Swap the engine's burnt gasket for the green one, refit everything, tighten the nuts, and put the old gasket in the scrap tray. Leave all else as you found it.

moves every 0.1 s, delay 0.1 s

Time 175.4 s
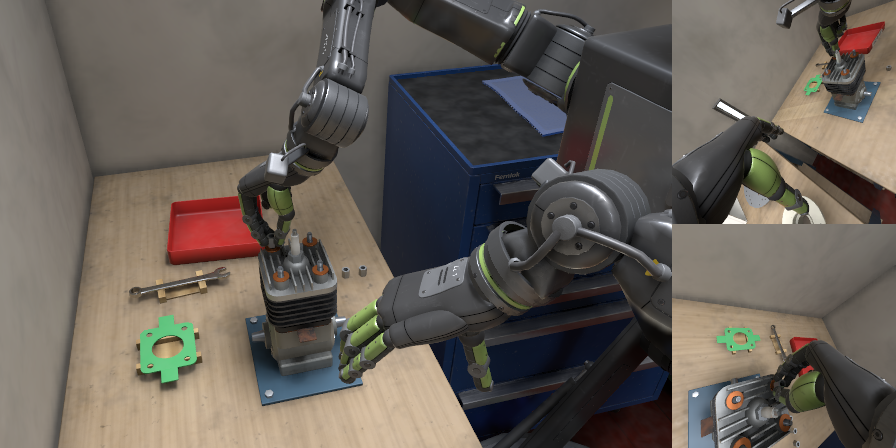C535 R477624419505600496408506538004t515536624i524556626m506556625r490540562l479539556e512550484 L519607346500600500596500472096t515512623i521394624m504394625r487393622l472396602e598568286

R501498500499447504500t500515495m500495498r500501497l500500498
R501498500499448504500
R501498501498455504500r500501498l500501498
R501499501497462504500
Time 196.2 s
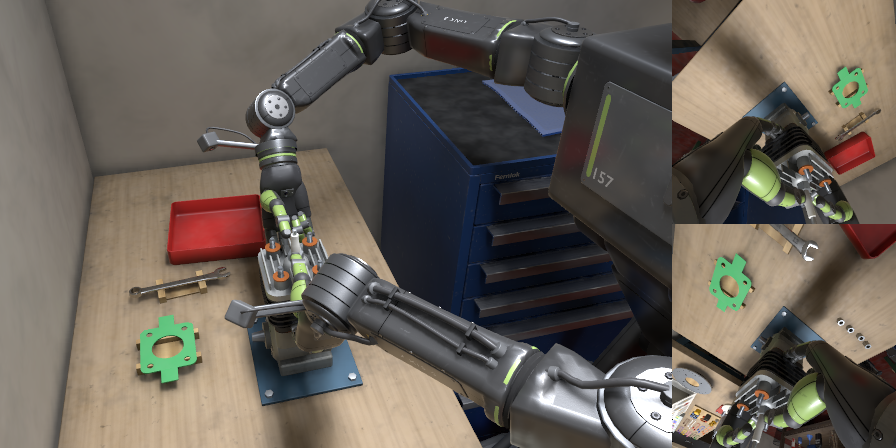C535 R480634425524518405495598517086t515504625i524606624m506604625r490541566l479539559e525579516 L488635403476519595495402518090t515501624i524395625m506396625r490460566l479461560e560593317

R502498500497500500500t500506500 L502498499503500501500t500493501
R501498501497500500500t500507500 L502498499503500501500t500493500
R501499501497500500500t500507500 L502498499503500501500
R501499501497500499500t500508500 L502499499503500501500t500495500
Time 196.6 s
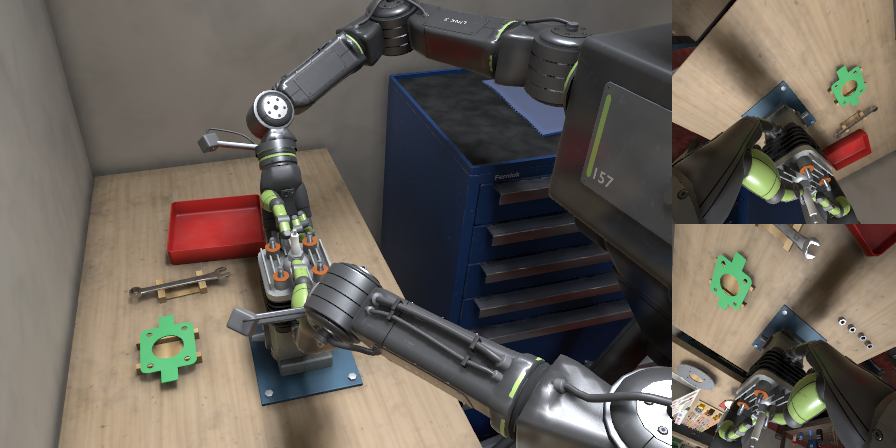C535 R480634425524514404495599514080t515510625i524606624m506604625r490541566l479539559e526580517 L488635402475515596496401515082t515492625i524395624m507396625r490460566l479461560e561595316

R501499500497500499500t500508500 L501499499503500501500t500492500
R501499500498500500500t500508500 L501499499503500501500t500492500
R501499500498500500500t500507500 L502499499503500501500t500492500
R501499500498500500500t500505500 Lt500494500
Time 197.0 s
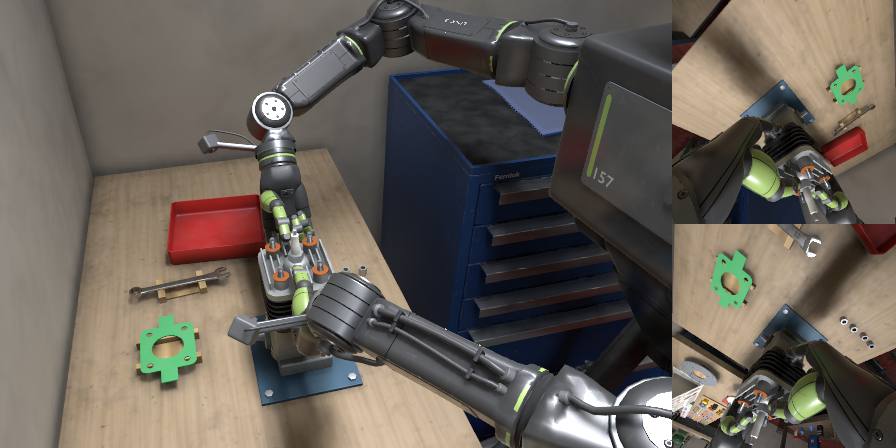C535 R479634426524511404496599510071t515519625i524606624m507604625r490541566l479539559e526580517 L488634402475511596497401511074t515484625i524395624m506396625r490460566l479461560e562597315

Rt500504500m499500500 L501498500t500495500
Rt500503500 Lt499495500m500501500
Rt500499500
Rt500502499i500494502m500498500r500500499
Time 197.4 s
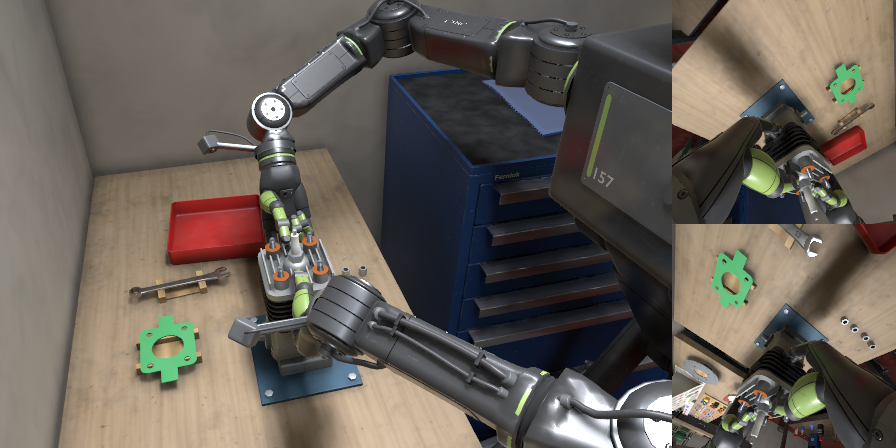C535 R479634426524510404496600509068t515523625i524607624m506605626r490541566l479539559e526581517 L488634402475511596497401510068t515478625i524394624m507395625r490460566l479461560e562597315

Rt501506498i500492502m500495500r500500497l500501498 Lt500498499
Rt501510498i500491503m500494501l501500497
Rr500500497l501501497 Lt500503500
Rt501509498r500500497l501501497 Lt500499500i499506502m500504501r500500499l500500499
Rm500495500r500500497 Lt501494499i499509503m500506501r500500497l500500497
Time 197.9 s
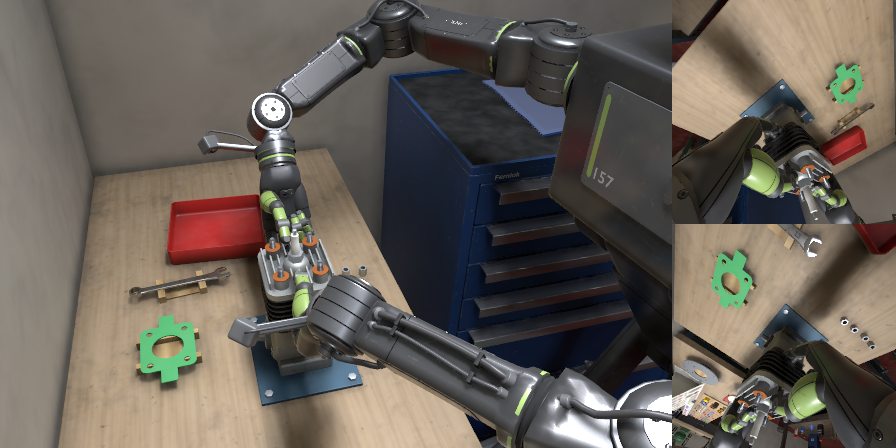C535 R479634426524510404496599509065t515524624i524604625m506603626r490541563l479539557e526581517 L488634402475511596497401510068t515477624i524394624m507395625r490460566l479461560e562597315

Rr500500497l500500498 Lt501491498i499510503m500508501l501500497
Rr500500497l500500498 Lr500500497
Rt501510498i499493502m500495500l500500498 Lt501492498r500500497l501499497
R502497499t502518496i499489503m500490501r500501498l500501498 L501497501t501484496i499514503m500512501
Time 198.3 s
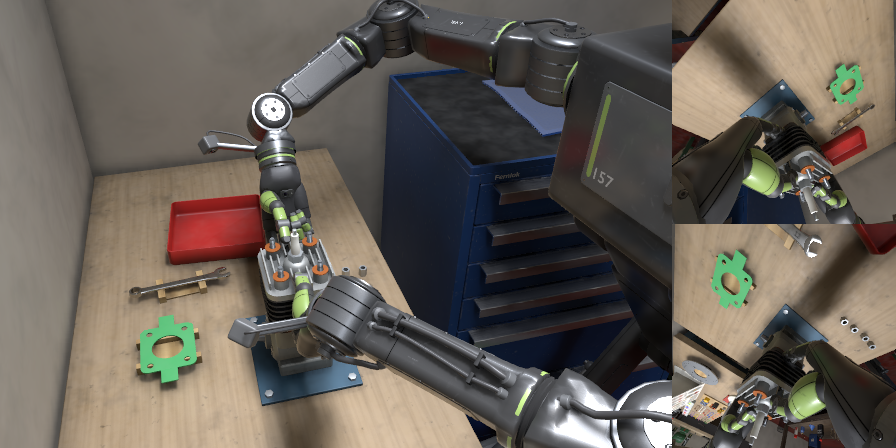C535 R479634426524510404496599510065t515524624i524604625m506603626r490541560l479540554e526581517 L488634402475511596497401510065t515476624i524395625m506396625r490460563l479461557e562597315

R502496499t503525492i499484503m500486500r500501498 L501496501t502476493i499518504m500516501r500500497l500500498
R502493499t503525492m500485500r500501498l500501499 L502493501r500499497l500500498
R502489499r500501498l500501499 L502489500m500516501l500500498
R502482497t502521493i499483502m500485500 L502482501t502479493i499518502m500516500r500499497l500499498
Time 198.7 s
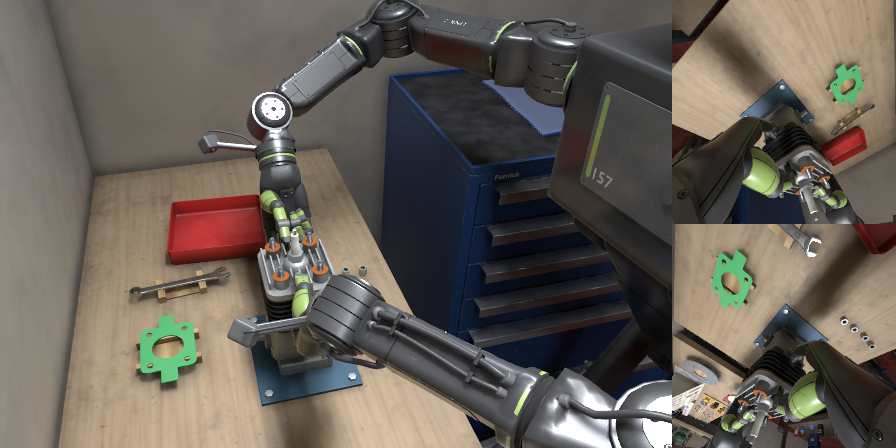C535 R479634426524510403497599510055t515531623i524601626m507601626r490541558l478541552e527581518 L488634401475511596497401510057t515470623i524399626m507399626r490460560l479461554e562597314

R502474498m499483500r500501499 L502473501t502481493m499519499r500499498l500499498
R502466498 L502466501i499521502r500499498
R502462498e501488501 L502462501r500499499l500499499e497490501
R502461498 L502460501i499520503r500499499l500499499e495478501
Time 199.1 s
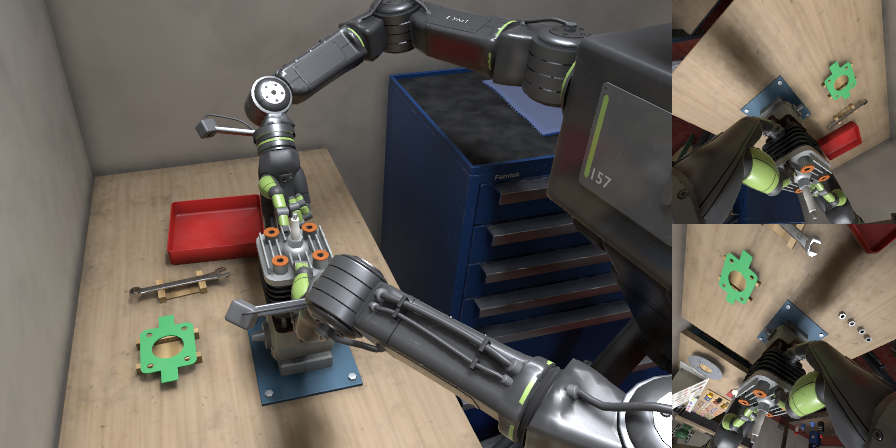C535 R479627426524509403497600509053t515535622i524603625m506603625r490542556l478542551e528579519 L488628402475510596497401510057t515469623i524397625m507397626r490459557l478460552e562593313

R502461498 L501460501t503481493r500499499l500499499e495473501
R502464498 L501463501t504480493m499519500e496479502
R502468498 L501467501e495483504
R502475498 L501474501e497487503
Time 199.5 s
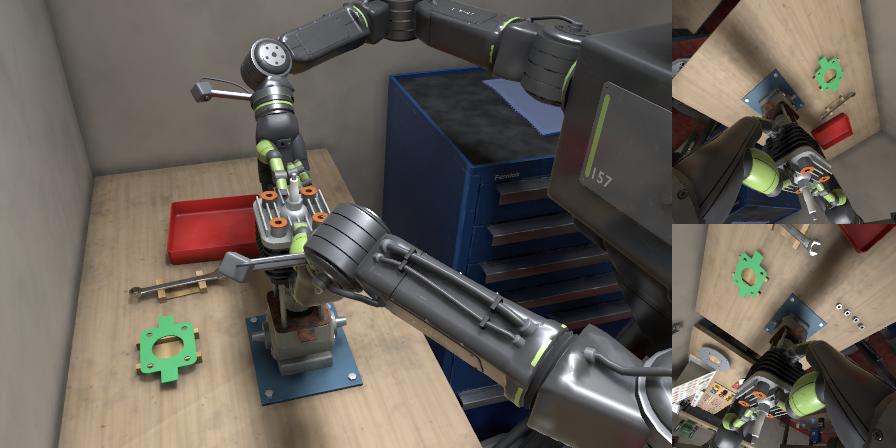C535 R479611426524509403497600508054t515534622i524603625m507603625r490543556l478542551e529574520 L488611402475510596497400510059t514470623i524397624m506397625r490457556l478458551e561585312

R502482498 L501481501e498492503
R502489497 L501488501e498494503
hold
Rm499482500
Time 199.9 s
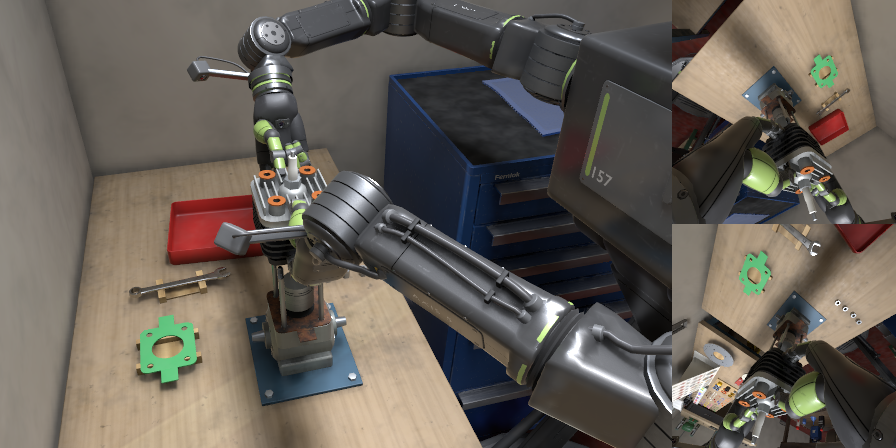C535 R479604427524509403497600508055t515533622i525603625m507604625r490543556l478542551e530573520 L488605402475510596497400510059t514471623i524397624m506396625r490457556l478458551e561581312

hold
Lt505479493
hold
hold
Lt505478492i498521503
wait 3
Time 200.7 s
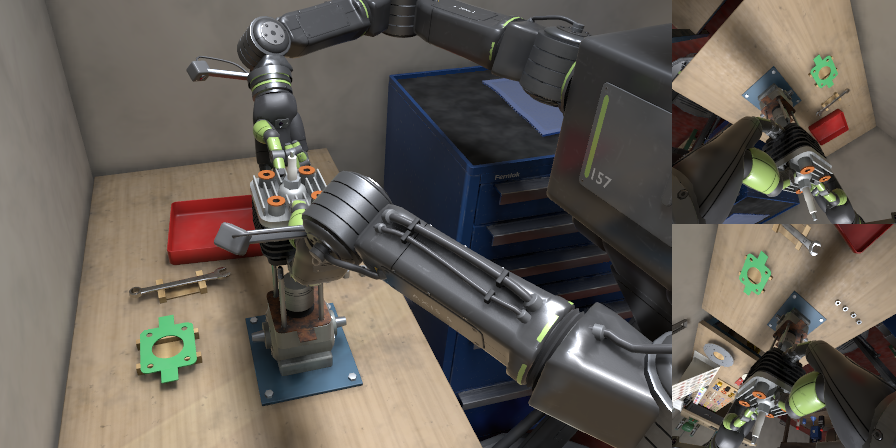C535 R479604426524509403497600508055t515533622i525603625m507604625r490543556l478542551e530573520 L488605402476510596497401510059t515471623i524397624m506396625r490457556l478458551e561581312

hold
hold
hold
hold
hold
hold
Li499522503
hold
hold
hold
hold
Lt505478492
Li498522503
hold
hold
Lt506478492
hold
hold
hold
Lt505477492
hold
hold
hold
hold
hold
Lt506477491
Li498523503
hold
hold
hold
hold
hold
hold
hold
hold
Li499523503
hold
hold
hold
hold
hold
Li498524503
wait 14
Lt505476491
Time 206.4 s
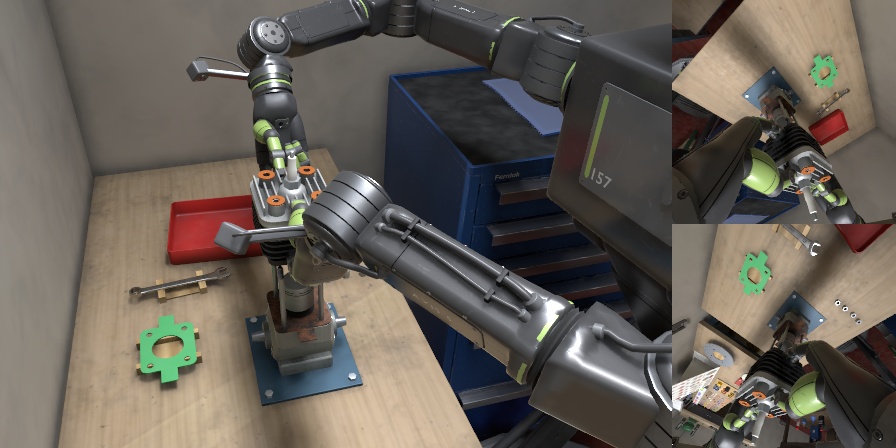C535 R479604426524509403497600508055t515533622i525603625m507604625r490543556l478542551e529573520 L488605402476510596498401510059t515471623i524397624m507396625r490457556l478458551e561581312

R505495498 L504494500
R511495499 L509494501
R519495500 L517494502
R529495500 L527494502t506476491i498525503
R537495501 L535494503
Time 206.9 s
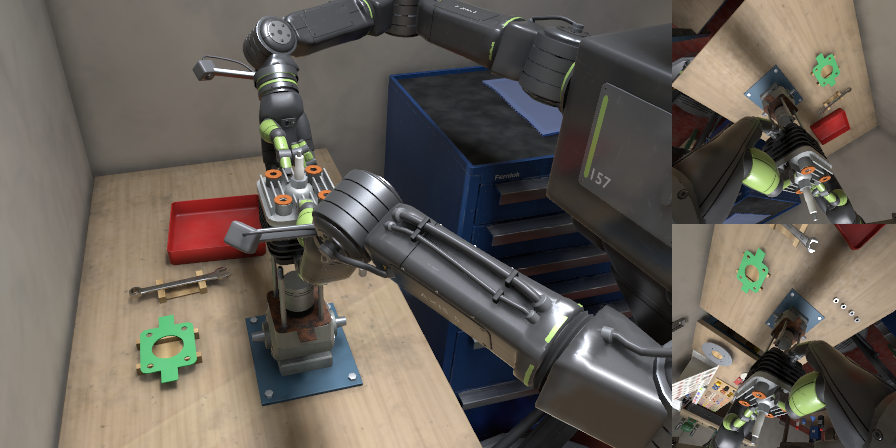C535 R483604427524509403497600508055t515533622i525603625m507604625r490543556l478542551e532574522 L491605402476510596497401510059t515471623i524397624m507396625r490457556l478458551e563581310

R541495501 L539494503
R541497502 L540496504
R539501502 L538500504e512494488
R536508502 L534506503e511496489
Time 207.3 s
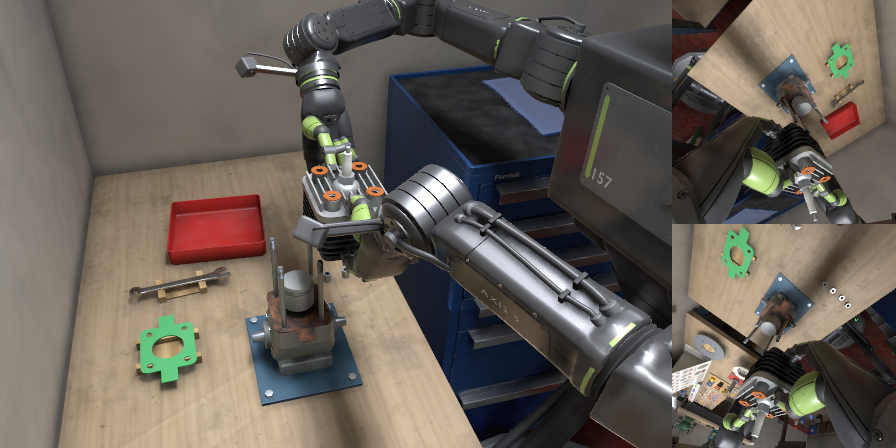C535 R499603428524509403497600508055t515533622i525603625m507604625r490543556l478542551e541576529 L508604404475510596498401510059t515471623i523397624m506396625r490457556l478458551e569580303

R530516501 L528514503
R522523500 L521522502
R513530499 L512528501
R506534499 L505533501
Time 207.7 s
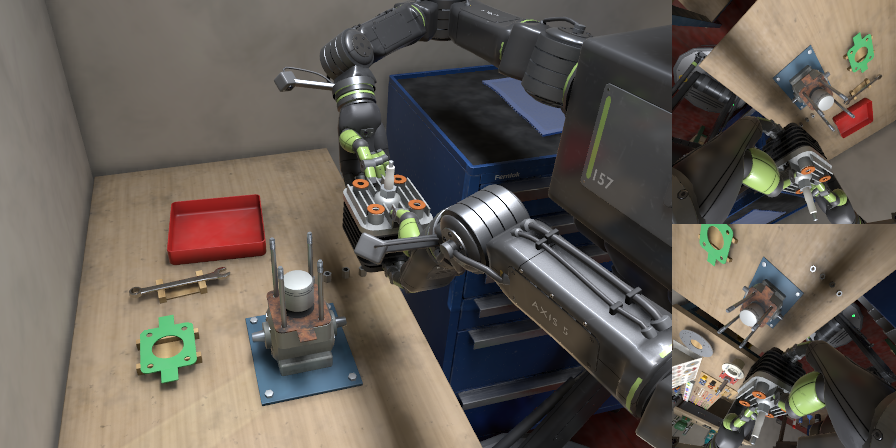C535 R511611430524509403497600508055t515533622i525603625m507604625r490543556l478542551e550580534 L520612405475510596498401510059t515471623i523397624m506396625r490457556l478458551e574581299

R503536499 L501535501
R502537498 L501535500
R503537498 L501536500e500517503
R503536499 L501536501
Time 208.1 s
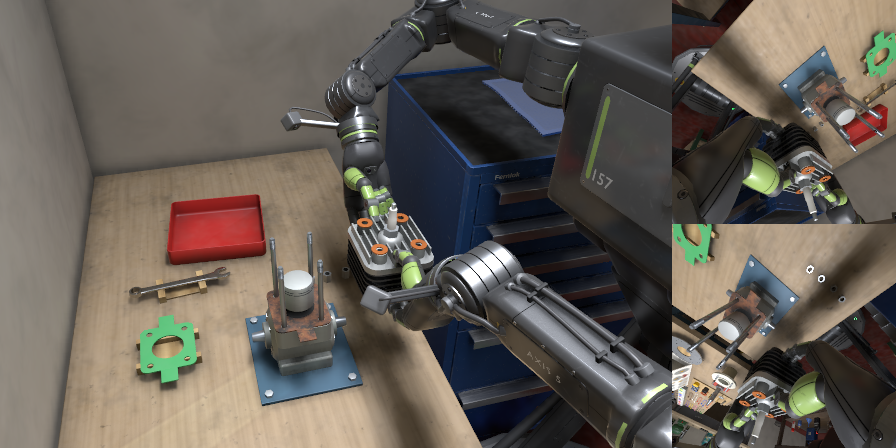C535 R512628430524509403497600508055t515533622i525603625m507604625r490543556l478542551e548580533 L521628405475510596498401510059t515471623i523397624m506396625r490457556l478458551e575590299

R503537499 L501535501
R502536498501500500500 L501535501t506476490
R502533498 L501532501
R502528498e484503491 L501527501
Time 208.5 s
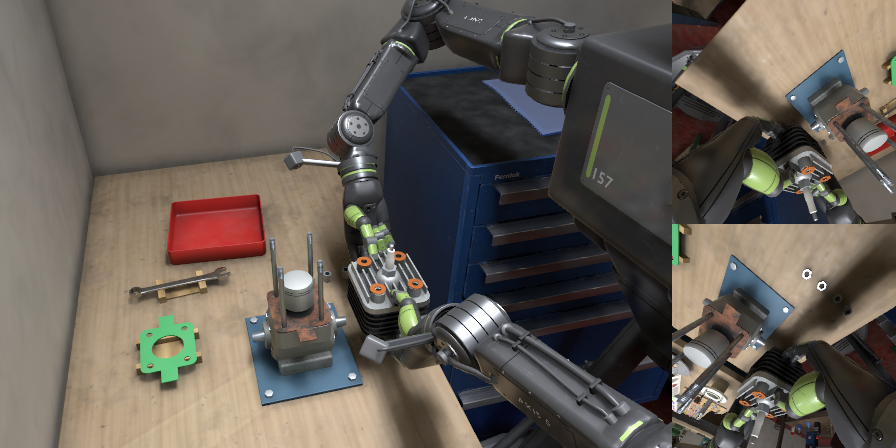C535 R512645430524509403497600509055t515533622i525603625m507604625r490543556l478542551e543582530 L521646405475510596498401510060t515471623i523397624m506396625r490457556l478458551e576599301

R503521498e486502491 L501519501
R502513498 L501511501
R503507499 L501506501i498526503
R503503499 L501502501
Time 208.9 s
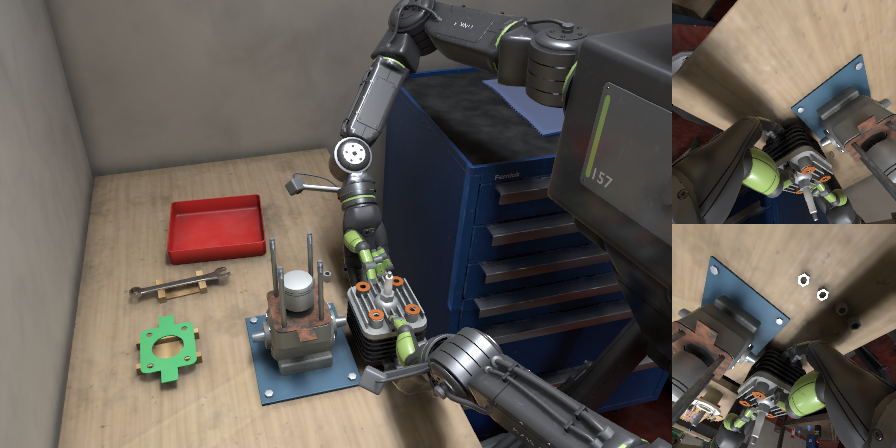C535 R511656430524509403497600509055t515533622i525603625m507604625r490543556l478542551e538583527 L521656405475510596497401510059t516471623i523397624m507396625r490457556l478458551e576605303

R502501498 L501500501
R502500498
R502499498t502519493 Lt505475490m499518500
hold
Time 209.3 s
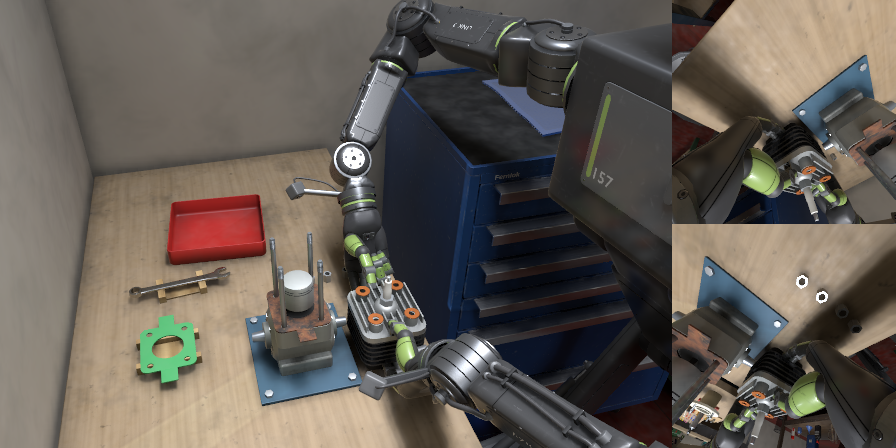C535 R511658430523509403497600509055t516533623i525603625m507603625r490543556l478542551e537584526 L521658405475510596498401510059t516472623i523397624m506397625r490457556l478458551e576606303

L501497501t504475490
hold
hold
Li499525503
hold
hold
hold
hold
hold
hold
hold
Lt504475490
hold
hold
Lt503474490
hold
hold
hold
hold
hold
hold
hold
hold
hold
hold
Lm500518500
hold
hold
hold
hold
hold
hold
hold
hold
hold
hold
Lt503474490
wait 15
Lt502474490
hold
hold
hold
hold
hold
hold
hold
hold
hold
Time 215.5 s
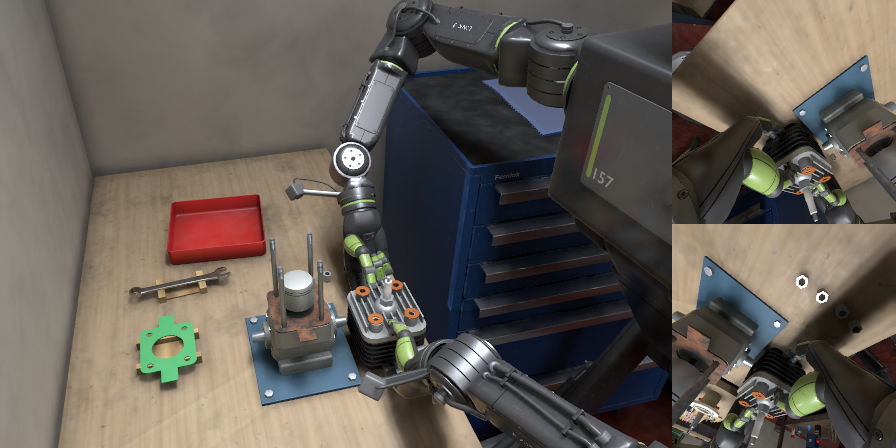C535 R511658430524509403498600509055t515533623i525602625m507603625r490543556l478542551e537584526 L521658405475510596497401510059t515472623i524397625m506397625r490457556l478458551e576606303

Rt502519493
R502498498501499500500t501507499i499486503m499487501r500500501l501499501
Rt500480505i499495502m499496501r500497503l501498503
R503498498501499501500t500458501i499502500m499502500r500497507l501497506
R503497497501499502500t500456500i499504499m499504500r500498508l500498507 Lt503474490
R502497496502499502500t499449495
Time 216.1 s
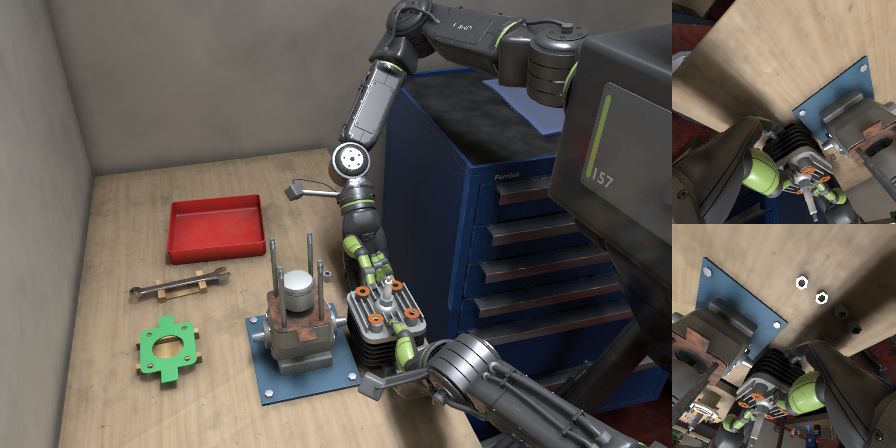C535 R511658430524510403498600510057t517531625i524602625m507603626r490540559l479540554e537584526 L520658405475510596497401510059t514472623i524398625m507397625r490457556l478458551e576606303

R502497494503499501500t499446490m500505499r500501503 Lt504474490
R501497494503499501500t499444485m500505499r500500502 Li499523503
R500497496503499502500t499444482m500506498r500500501 L501500503499501500500i499522503m499516500
R500496499504499502500t500449480m501507498 Lt503474492i499517502m499516500
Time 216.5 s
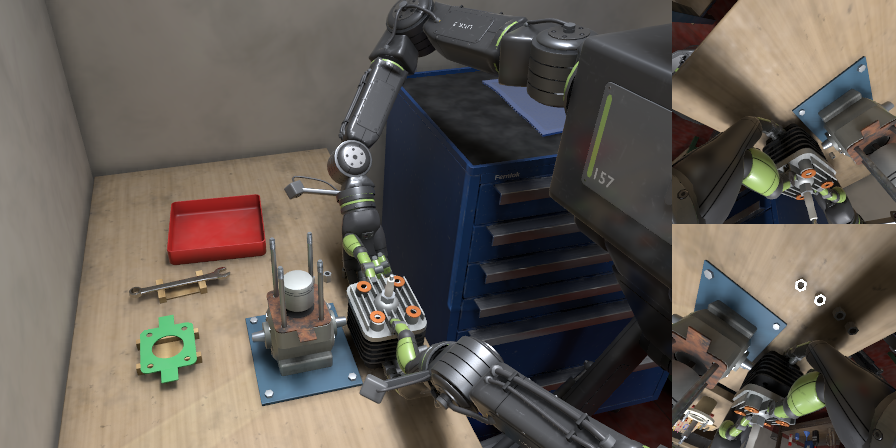C535 R511659430524515404496599514078t516511627i524606624m506603626r490540565l479539559e536583526 L521657404475508596498400508060t514475623i524400625m507399626r490457556l478458551e577607303

R499495505504499502500t500453480m501508498 Lt503473492
R498495509503499502500t500456479
R498495510502499502500m500507498
R499495509500500501500
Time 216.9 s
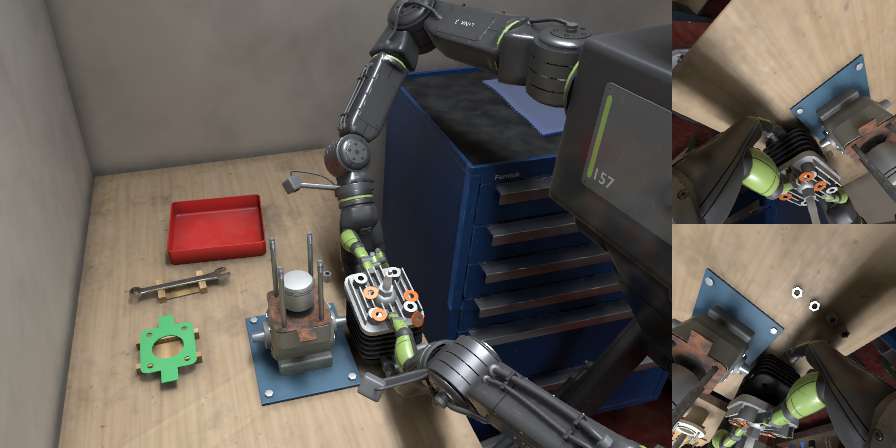C535 R510658432525522406494598521091t517499626i524606624m506605626r490540566l479539559e537582526 L520656405475508597498400507060t515479624i524404626m506403626r490457556l478458551e577607303

R499496506m500506498 Lt503467490i499515501m500514499
R499496504
Rt498460480m500505499
Li499514501
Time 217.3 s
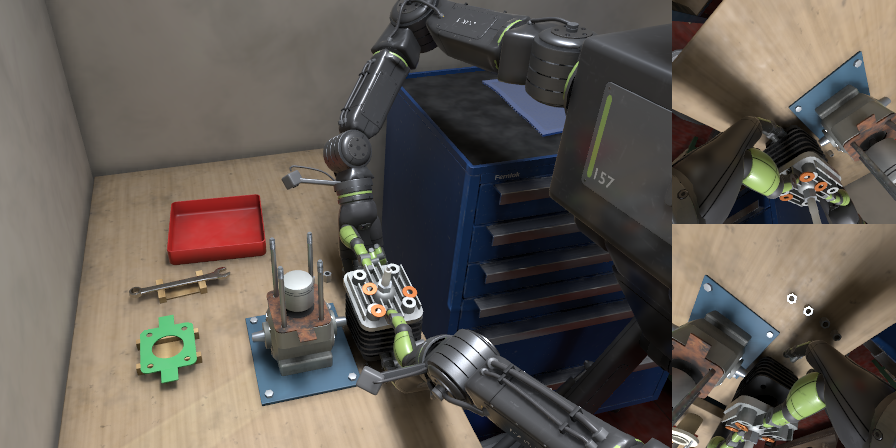C535 R510658434525527407493596526094t517497626i524606624m506607625r490540566l479539559e538582527 L520656406475509597498400508060t515480625i523405626m507404626r490457556l478458551e576606304

hold
Rt497461480m500504499 Li499513501
hold
Rt498491498m500499500
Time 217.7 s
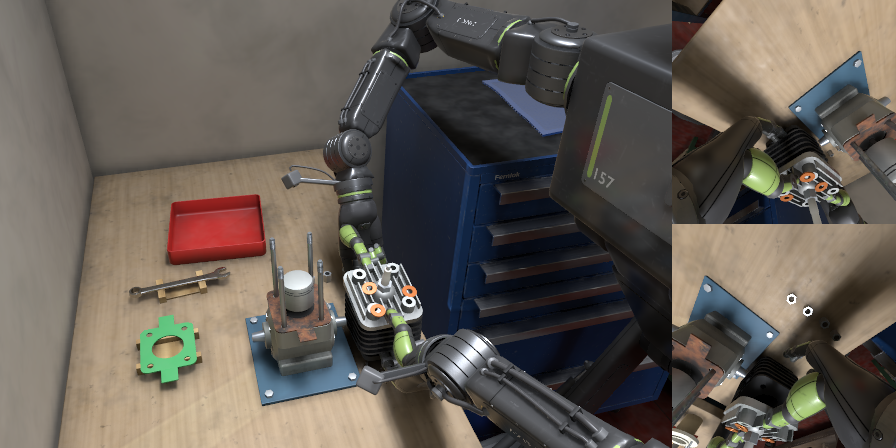C535 R510658435525527407493596526095t517497625i524606624m506608625r490540566l479539559e538582527 L520656406475509597498400508060t515480625i524405626m507404626r490457556l478458551e576606304

Rm500497500
Ri497500500m499478499
Ri494500500m498455486 Lt502467489i499514501
Ri492500500m499444463
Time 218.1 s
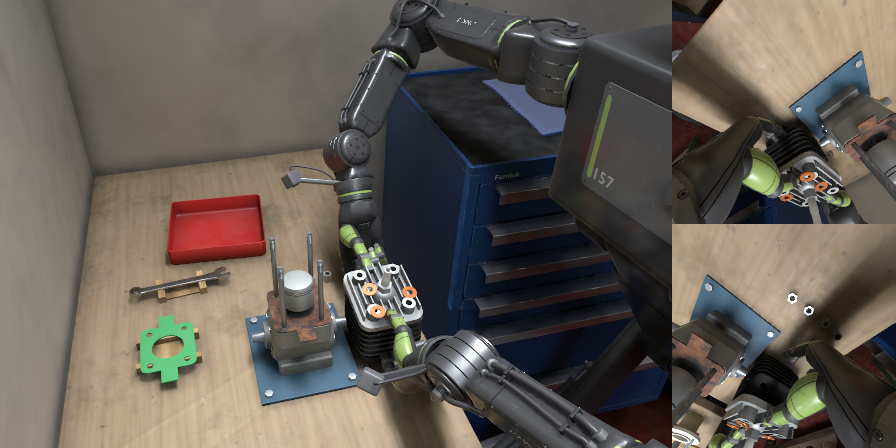C535 R510658434525526407493597525089t517500626i523606624m506601625r490540566l479539559e538582527 L520656406475508597498400508060t516479625i524405626m507404626r490457556l478458551e576606304

Rm501458456
Rm501481467
Rt498486497
Rt498483495m501499494
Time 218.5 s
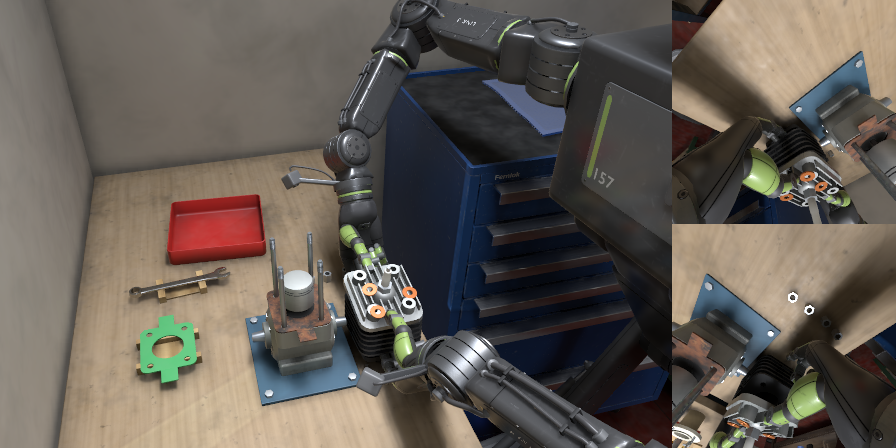C535 R510658434525525406493597524059t517500626i516605624m506544582r490540566l479539559e538582527 L520657406475508597498400508060t516479625i524404626m507404626r490457556l478458551e576607304

Rt497480494m501500495
Rt497476492
Rt497473491m500500498
R498493506499498501500t499489497i500489501
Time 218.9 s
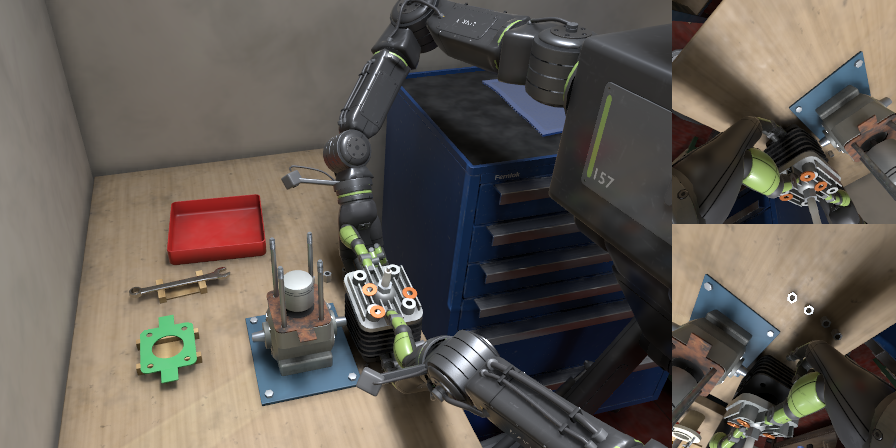C535 R510658434525525406494597524058t516501626i515604624m506543575r490540566l479539559e538582527 L520657406475509597498400508060t516479625i524404626m507404626r490457556l478458551e576606304

R494485513503494503500t500494499i500488501
R488475520507488505500t498495499i500487500
R481466528512482507500i499489490
R474464529515476511500i500487484
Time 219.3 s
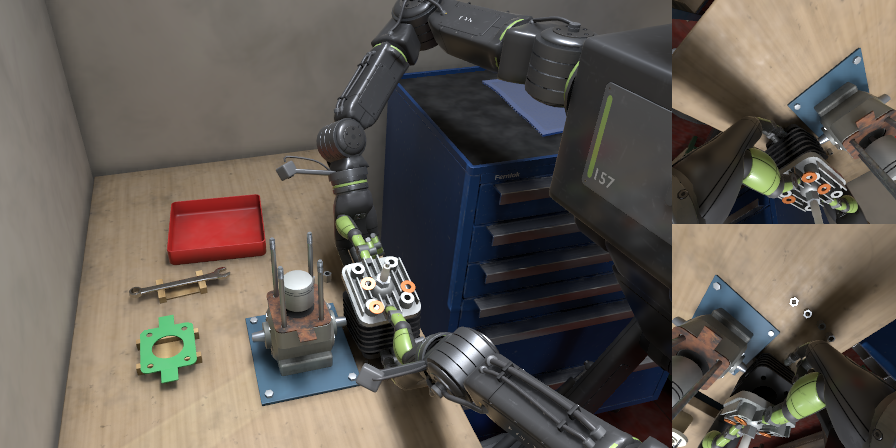C535 R509653437533534412487594531051t521502626i515592625m506543574r490540566l479539559e538580527 L520655408476508597499400508061t518481626i523406626m506406626r490457556l478458551e575606305

R475470518516471514500i501489484 Lt502473490i499514499m500511498
R477478503517469517500i502491490 Lt500494499i500511499m500512498
R478483497518469519500t500499500i500501506m500500499
R479484496517469521500t500511500i500497507m500500497r500500498l500501498
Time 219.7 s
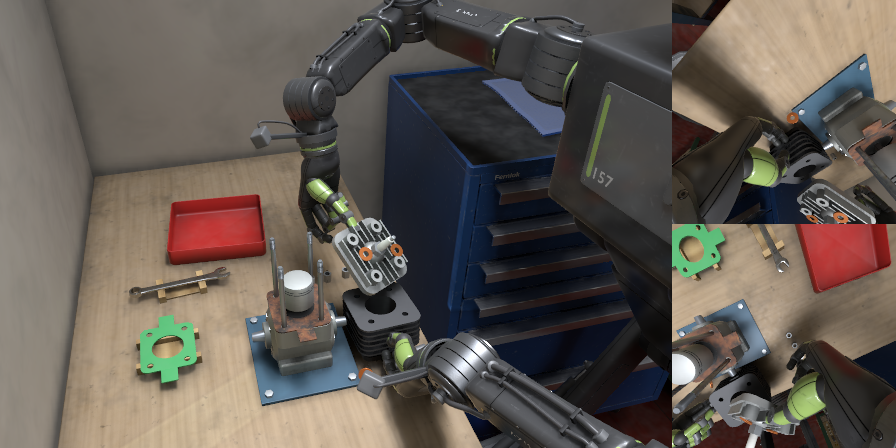C535 R498642445552563443453577542043t515502626i516577608m506543574r490540566l479539559e532576523 L520658405475510596497400510016t518445615i523414626m506415625r490457556l478458551e576606304

R479484497513469523500t501522500i501490504r500500497l501500497
R480486497510469525500t501521499i502484497m500500497l501501497
R482489496508469526500t501515497i502487494m500500497r500500497l501501497
R484496488506469526500t501509496i503488488m500500497r500500497l501500498e498497498
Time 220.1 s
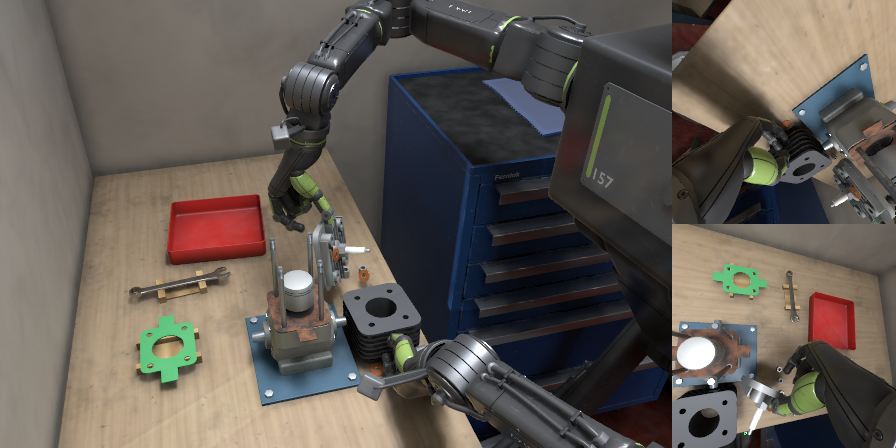C535 R488638445542589483414545524016t516524626i517568614m506543571r490540563l479539557e526572516 L520658405476510596497400509016t517446616i523411626m506421624r490457556l478458551e576607304

R486508477502470527500t501485490i499510496m500500504r500500502l500500502e495501494
R490517470500474523500t500486480r500500502l500499502
R497520469498482516500t501483480
R502516469497489509500t509493484r500500502l500500502
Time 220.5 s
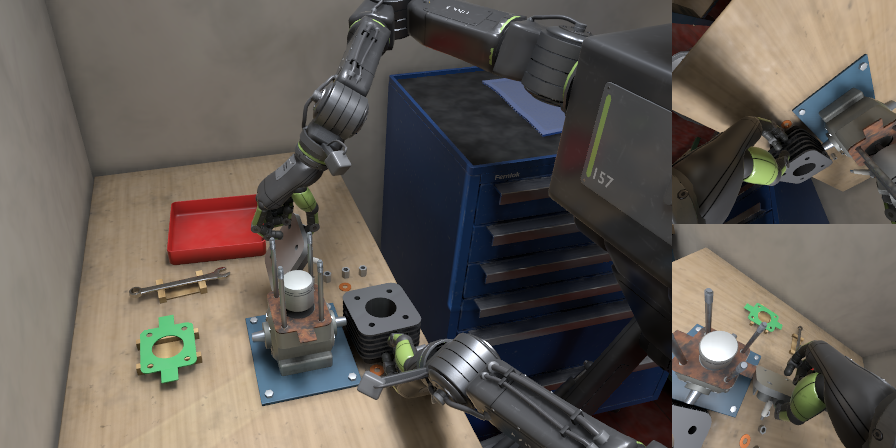C535 R480641439508600501402508484024t506517618i517568607m506543573r491540564l479539557e524572514 L521658405476510596497401510016t517446616i524410626m506421624r490457556l478458551e576606304

R506509472t514498490l500500502
R509504475496497500500t517498492
Rt519500493l500500501
Rt521501493
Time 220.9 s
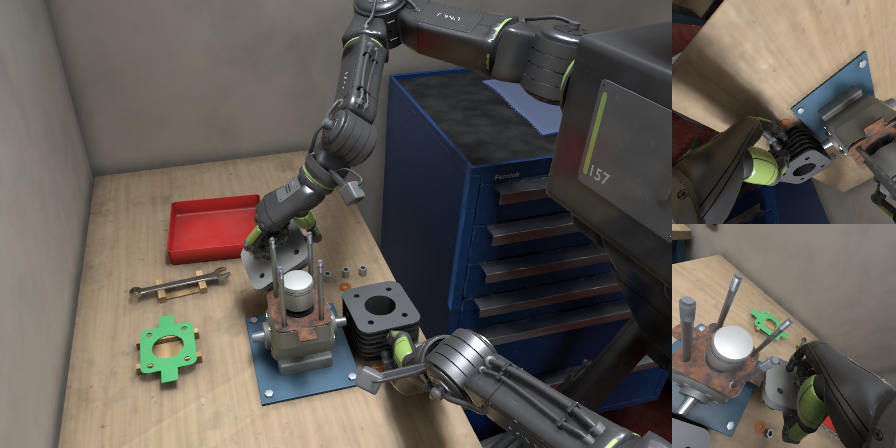C535 R478647436499600502402500478030t498513606i517573608m506543574r491540565l479539559e520575510 L520658406476511596497401511016t517446616i524411626m506421624r490457556l478458551e576606303

Rt522501493
Rt525500493
Rt526500493
R501498497500500500500t525498493i499504500 L501499497 B500500500
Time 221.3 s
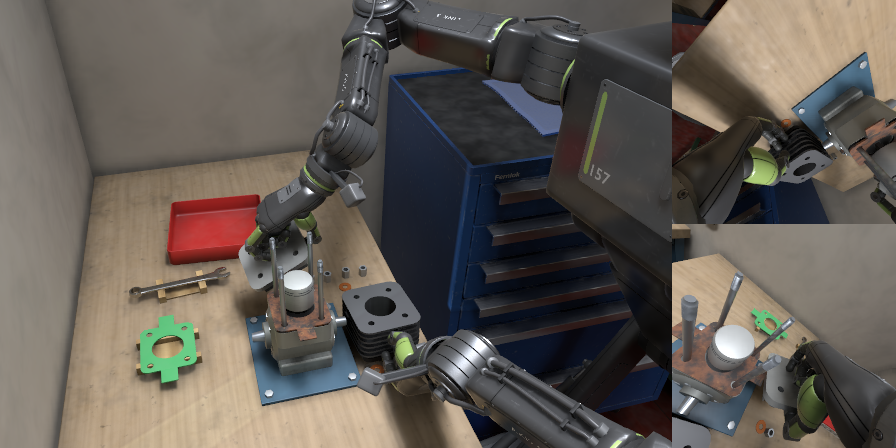C535 R479648436499600503402500479027t498516606i517573608m506543574r491540565l479539559e520575510 L521658406476511596497401510016t517446616i524410626m506421624r490457556l478458551e577606303

Rt528498492
Rt522497492 L501499498500500500500
R503499498t506497491
Rt506497492i500500501 Lt501492498i499511498m500507499
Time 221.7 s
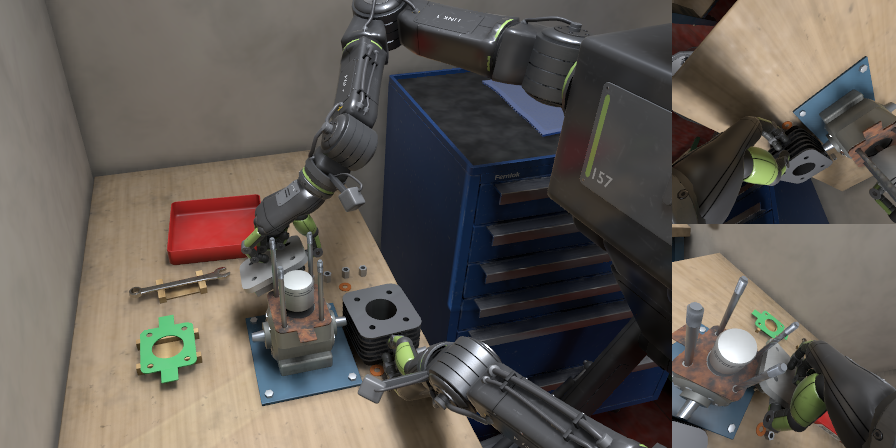C535 R478648434499600504402500479028t522517606i516577607m506543574r491540565l479539559e520575510 L520658404475510596497400509012t517446616i523419626m506421624r490457556l478458551e577606303

Rt505496492 Lt501491498i500509498m500508499
Rt499496492 Li500509499m500508499
Rt496496493 Lt500494498i500508499m500506499
Rt495496493i500499501 Lt500495499i500507499m500505499
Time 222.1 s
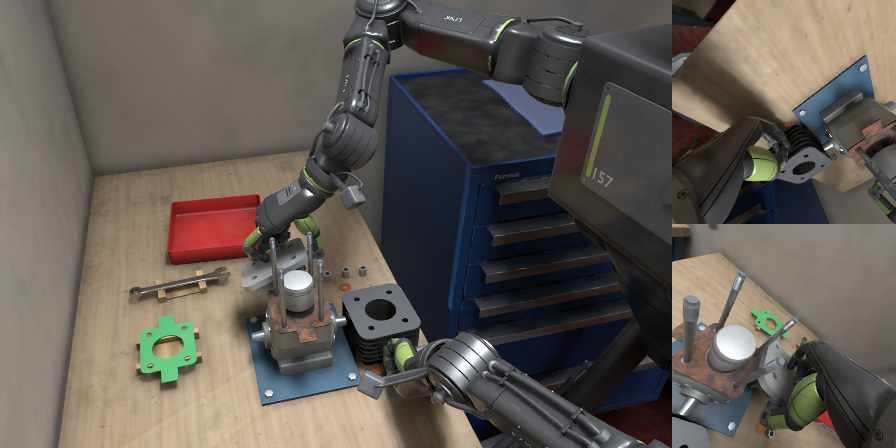C535 R479648435499600503402500479028t527517606i516577607m506543574r491540565l479539559e520575511 L521658405475511596497401510000t518439615i523428624m506428623r490457556l478458551e576606303

Rt495496493 Lt500495499i499507499m500504499
Rt495496493i500498501 Lt500498500i499505499m500502500r499499499l500499499
Rt494496493i500498501 Lt499505504i500502500m500498501r499499498l500499498
Rt494496493 Lt498513506i500498500m500494502
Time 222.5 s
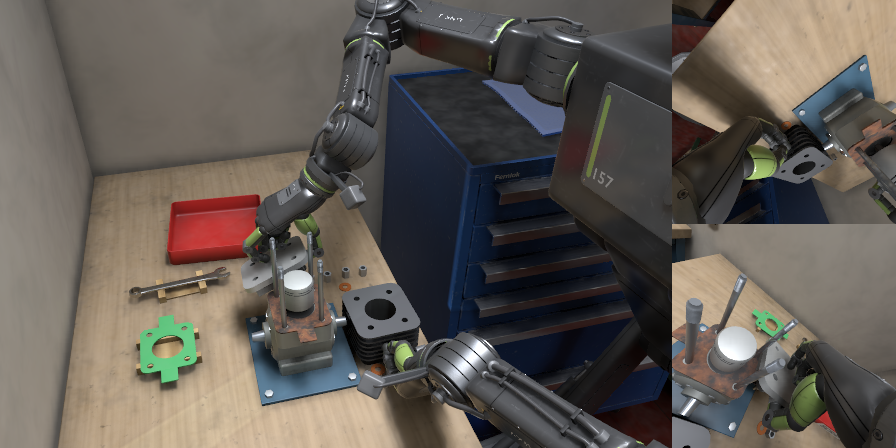C535 R479648435499600503402500478028t523517606i516578607m506543574r491540565l479539559e521575511 L520658405475511596497401510000t518436615i523431624m506432622r490457556l478458551e576606304

Rt496496493i500498501 Lt498516507i501496501m500493502r500499500l501500500
Rt495496493 L501499500t498517507i501502501m500502502r501503512l501504510
Rt494497493 Li501502501m500503501
Li500504500
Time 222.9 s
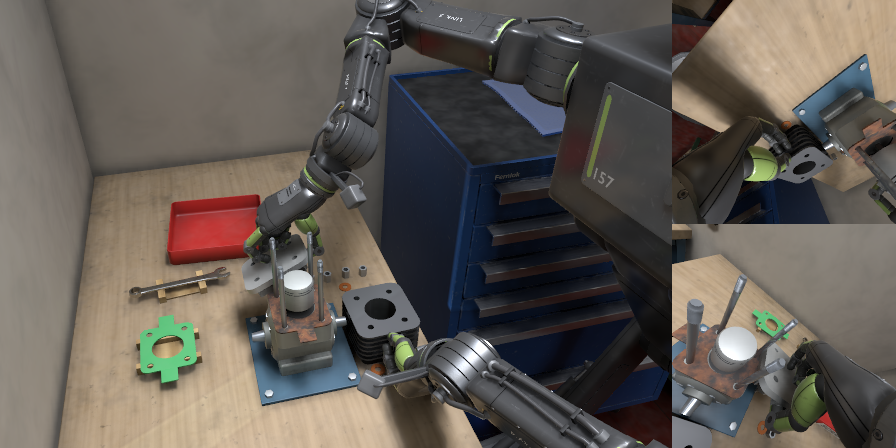C535 R479648435499600503402500478029t520516607i516577608m506543574r491540565l479539559e521575511 L521658405476511596497401510006t516449621i523429625m506426624r490457555l478458550e576606304

R501498500t494497493i500498500 Li500506500m500505500
Rt497501496i500501501
Rt498502499i500499500 Li500505500m500505500
Rt499506499i500496499m500500498r499501498l500500498 Li500506500m500505500
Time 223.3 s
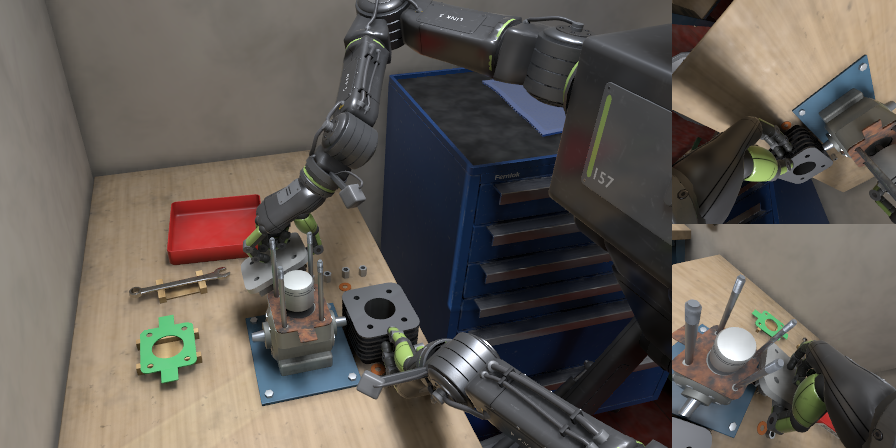C535 R479648435499600502402500479029t517517607i516578608m506543574r491540565l479539559e521575511 L520658405476511596497401510009t515457625i524434626m506433625r491460566l479461559e576606304

Rt500508498i501492498m500500497r500500497 Li500506500m500505500
Rt500508498m500500497l501500497 Li500506500m500505500
Rm500500497r500500497 Li499507500m500505500
Rt500506498i500499500m500500497r500500497l501501498 Li499507499m500505500
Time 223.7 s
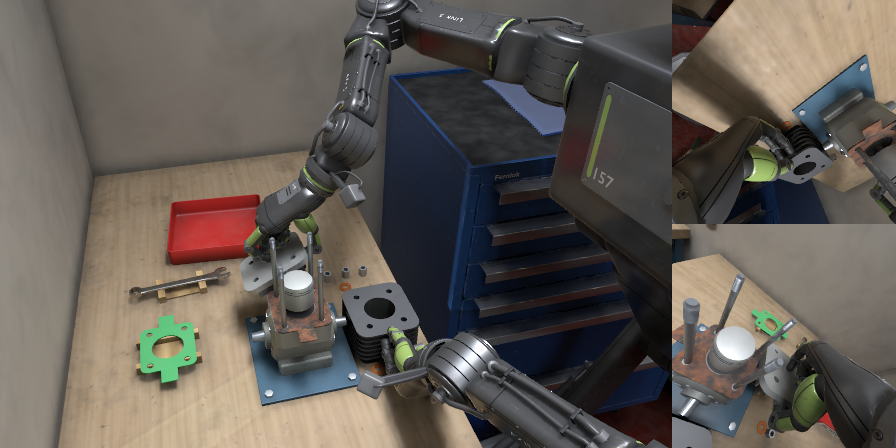C535 R479648435499600503402500479025t517518608i517573607m506544572r490540563l479539557e521575511 L520658405476511596497401510003t515457625i524439626m506439625r491460566l479461559e576606304

Rt500505498m500500497l500500498 Li499508499m500505500
Rt500504498i500501500m500500497r500501498l500501498 Li500507499m500505500
Rm500500499 Lm500505500
Rt501503498m500500501r499501501l500500501 Lt501496498i500502499m500502499
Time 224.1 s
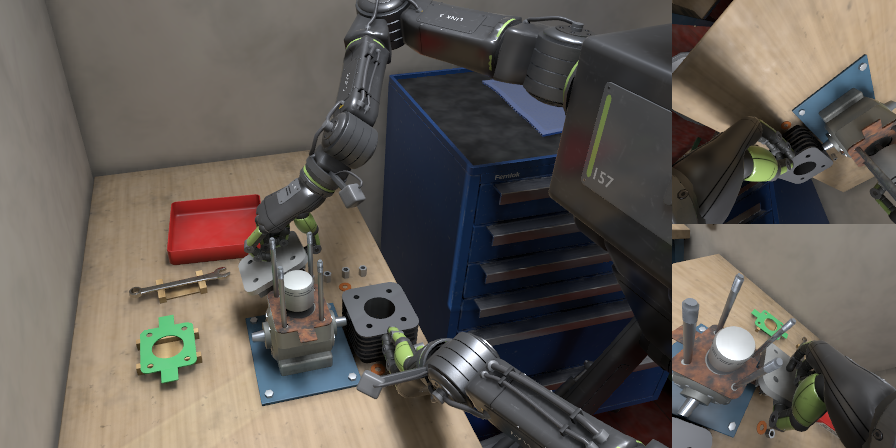C535 R479648435499600502402500479024t516519608i517573607m506544568r490540560l479540555e521575511 L520658405476511596497401510000t515457625i524447626m506445625r491460566l479461559e576606304

Rt501499498i500502500m500500502 L502498498t502485494i498507497m499506496r500500498l500499499
R501497500m500500503r500500503l500499502 L503497494t502478491i497509496m499508495r500500497l501500497
R501496501t500498499i499503501m500500506r500499505l500499504 L504496489t501489496i498505498m500504498l501499497
R501495502t500499498m500500505 L505494483499502501500t501498499i499502499m501500500r500500497
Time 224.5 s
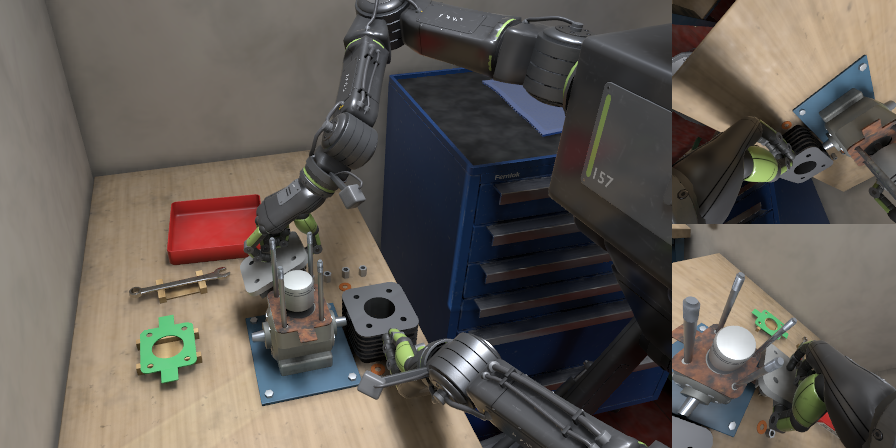C535 R479648436499600503402500479027t516517608i517575607m506544569r490541561l479540556e521575511 L521657404476511596497401510000t515454624i524449625m506448624r491460564l479461558e577606303

R500495504r500500502 L504490480495507501500r499500497l500500498
R500494505t500502497r500500501 L503483481487518502500t500498499i500502500m500501500l500500498
R499494506t499502497 L501478483480528502500m499501500r500499498l500499498
R499494507t499503496r500500501 L500475485476533503500r500499499l500499499
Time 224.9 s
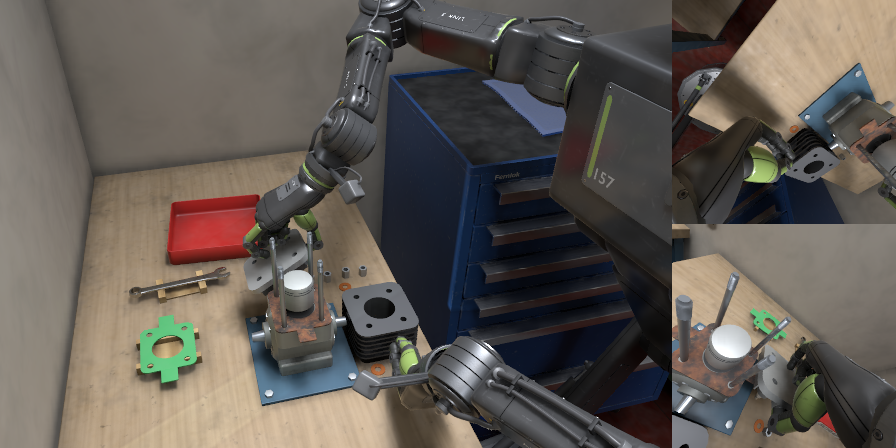C535 R478647437499600503402500478030t517515608i516577608m506544574r490540565l478539559e522575513 L523655397484516597499401516000t515456624i523448625m507447625r490460561l479461555e578600300

R499494508 L500473487474535504500e468458521
R499493507t499502496 L501473490474536507500t501496499i499502499m500501499e468458527
R500492507 L501474494476537510500l500500501e473461527
R500492507 L501476499478537515500e479462527
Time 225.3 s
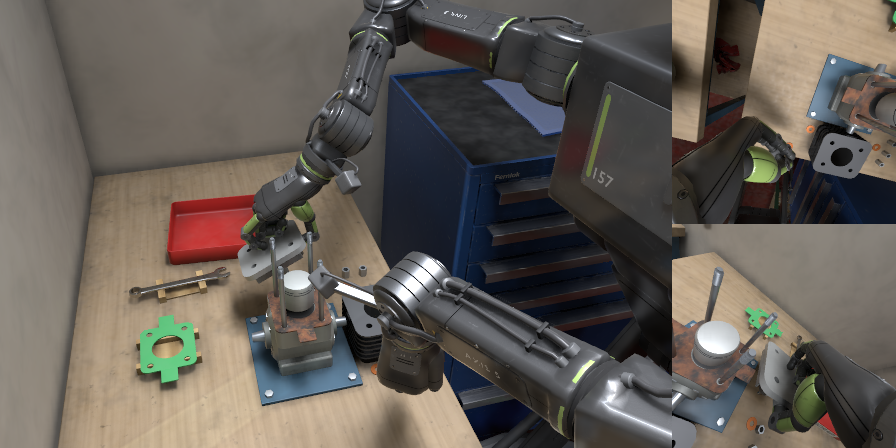C535 R477645440499600503402500479028t516518607i516577608m506544574r490540566l478539559e525575516 L524644390533554577525416548000t514456624i524448626m506447625r490459560l478460554e565583307

R500493506i500499500 L501477502481536518500
R501494504 L502477504483536520500
R501494502t499500496 L502477504485536522500
L503478503490535524500
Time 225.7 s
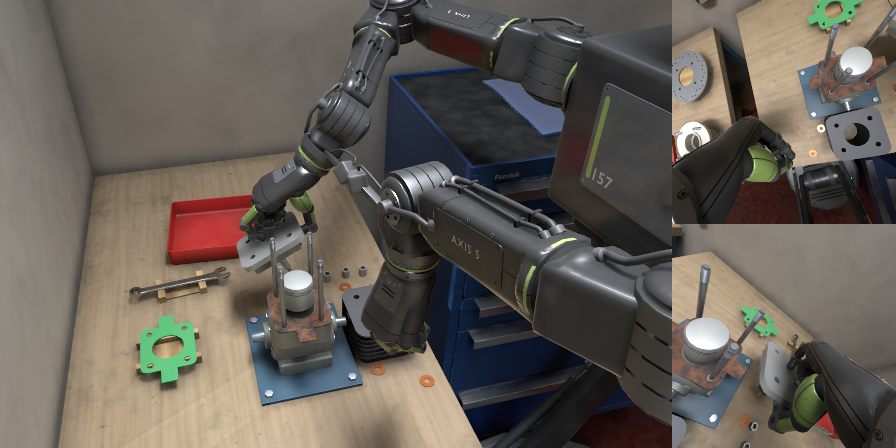C535 R477643443499600503402500478028t516518607i516577608m506544574r490540566l478539559e527575518 L525635389546583533571444543000t515456624i524448626m506447625r490459560l478460555e559568317

Ri500499499 L504478502495535525500
L505478501498535525500e515485484
R501498499 L506480501499533524500
Ri500499500 L505485501499526519500
